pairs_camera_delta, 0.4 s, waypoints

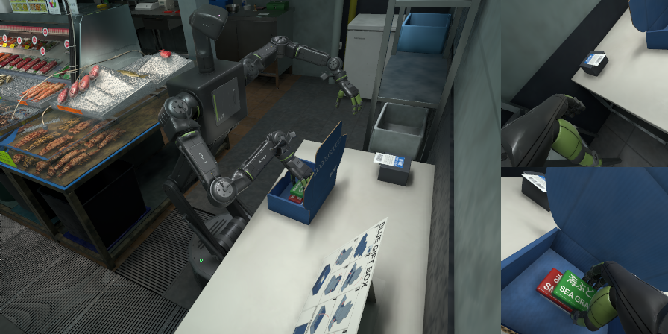R 207 76 1226, 8 79 60, 84 28 -47, 51, tips 16 14 124, 21 80 125, 4 80 125, -12 80 121, -27 77 109. L 474 -287 1514, 7 79 60, -64 -43 64, 86, tips 15 4 125, 21 -98 126, 4 -97 125, -13 -98 121, -27 -97 106. Base. Camera 870, -7 -80 -60

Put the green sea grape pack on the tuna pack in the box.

R: position x=+0 y=+7 z=+5 rotation rx=+0.0 ry=-0.1 rz=-0.2 grip=-15 thumb thumb_x=+0 thumb_y=+3 thumb_z=+0 index index_x=+0 index_y=-2 index_z=+0 middle middle_x=+0 middle_y=-1 middle_z=+0 ring ring_x=-1 ring_y=-1 ring_z=+1 little little_x=+0 little_y=+0 little_z=+0 | L: position x=+0 y=+0 z=+0 rotation rx=+0.1 ry=+0.1 rz=+0.1 grip=+1 thumb thumb_x=+0 thumb_y=+0 thumb_z=+0 middle middle_x=+0 middle_y=-1 middle_z=+0 ring ring_x=+0 ring_y=+0 ring_z=+0 little little_x=+0 little_y=-1 little_z=+0 | base forward=+0 left=+0 turn_left=+0.0
